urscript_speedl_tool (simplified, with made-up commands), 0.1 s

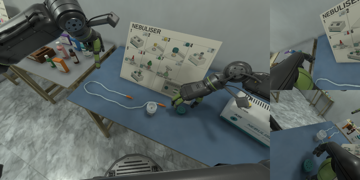R 221 439 256, 0 100 0, -100 0 0, 63, tips 15 7 125, 24 85 126, 6 86 125, -10 40 66, -22 39 60. L -150 282 403, 0 100 0, 8 0 -100, 96, tips 15 12 123, 23 -106 124, 6 -106 125, -10 -40 66, -21 -39 60. Base. Camera 491, 0 78 62, 100 0 0

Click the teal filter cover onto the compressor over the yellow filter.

right: speedl(in_tool([0.002, -0.004, 0.061, 0.00, 0.00, 0.00]), a=5)
right: rq_move(98)
right: set_thumb([-0.001, 0.049, 0.001])
right: set_index([-0.005, -0.061, 0.000])
right: set_middle([0.000, -0.053, 0.000])
right: set_ring([0.000, 0.000, 0.000])
right: set_little([0.000, 0.000, 0.000])
left: speedl(in_tool([0.000, 0.000, 0.000, 0.00, 0.00, 0.00]), a=5)
left: rq_move(0)
left: set_thumb([0.000, 0.000, 0.000])
left: set_index([0.000, 0.000, 0.000])
left: set_middle([0.000, 0.000, 0.000])
left: set_ring([0.000, 0.000, 0.000])
left: set_little([0.000, 0.000, 0.000])
set_base([0.000, 0.000, 0.00])
